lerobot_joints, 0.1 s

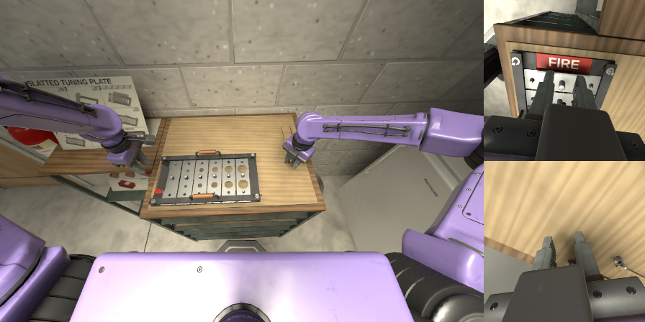R joints 118 46 48 113 -59 -75 -56, 457 -202 72, 0 0 -100, 72 69 0, 28. L joints 159 13 -14 122 -1 -41 90, 409 353 131, -1 0 -100, 100 -4 -1, 28. Torso joints 787. Base. Head 0 58. Camera 119 0 628, 53 0 -85, 0 -100 0
{"right_j1.pos": 117.7, "right_j2.pos": 46.3, "right_j3.pos": 47.7, "right_j4.pos": 113.1, "right_j5.pos": -58.6, "right_j6.pos": -74.8, "right_j7.pos": -55.6, "right_grip.pos": 30, "left_j1.pos": 159.3, "left_j2.pos": 12.6, "left_j3.pos": -14.0, "left_j4.pos": 122.0, "left_j5.pos": -0.5, "left_j6.pos": -41.4, "left_j7.pos": 90.1, "left_grip.pos": 30, "t1.pos": 787.0, "forward.pos": 0.0, "left.pos": 0.0, "turn_left.pos": 0.0, "pan.pos": -0.1, "tilt.pos": 58.0}

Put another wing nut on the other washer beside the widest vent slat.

{"right_j1.pos": 114.4, "right_j2.pos": 49.4, "right_j3.pos": 49.9, "right_j4.pos": 106.1, "right_j5.pos": -58.1, "right_j6.pos": -77.4, "right_j7.pos": -73.2, "right_grip.pos": 30, "left_j1.pos": 159.2, "left_j2.pos": 12.6, "left_j3.pos": -13.9, "left_j4.pos": 122.0, "left_j5.pos": -0.6, "left_j6.pos": -41.3, "left_j7.pos": 90.1, "left_grip.pos": 30, "t1.pos": 787.5, "forward.pos": 0.0, "left.pos": 0.0, "turn_left.pos": 0.0, "pan.pos": -0.1, "tilt.pos": 57.9}
